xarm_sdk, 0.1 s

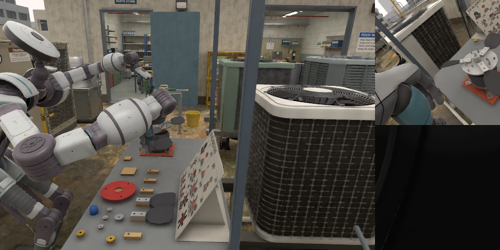R 689 -287 210, 1 0 -100, -43 90 0, 18, tips 21 40 153, 33 79 154, 9 79 154. L 637 413 330, 0 0 -100, -89 46 0, 27, tips 21 -35 153, 34 -81 155, 9 -82 155. Base. Camera 752 -1294 637, 10 94 -31, 99 -10 2
right.set_servo_cartesian([689.2, -286.6, 209.9, 179.9, 0.4, -154.6])
right.set_gripper_position(128)
right.move_thumb(21.1, 40.4, 152.5)
right.move_index(33.1, 78.8, 154.5)
right.move_middle(8.5, 78.8, 153.8)
left.set_servo_cartesian([637.3, 413.1, 329.8, -179.9, 0.3, -117.1])
left.set_gripper_position(190)
left.move_thumb(21.3, -34.7, 152.9)
left.move_index(33.8, -81.2, 154.6)
left.move_middle(9.1, -82.0, 154.8)
base.move(0.0, 0.0, 0.0)

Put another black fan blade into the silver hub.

right.set_servo_cartesian([695.7, -219.0, 233.1, 179.4, 0.7, -145.9])
right.set_gripper_position(23)
right.move_thumb(24.5, 65.8, 143.1)
right.move_index(31.6, 65.4, 150.2)
right.move_middle(8.0, 66.7, 149.0)
left.set_servo_cartesian([637.4, 413.2, 329.7, -179.8, 0.3, -117.1])
left.set_gripper_position(189)
left.move_thumb(21.5, -35.0, 153.1)
left.move_index(33.3, -81.4, 154.6)
base.move(-0.1, -0.1, 0.0)
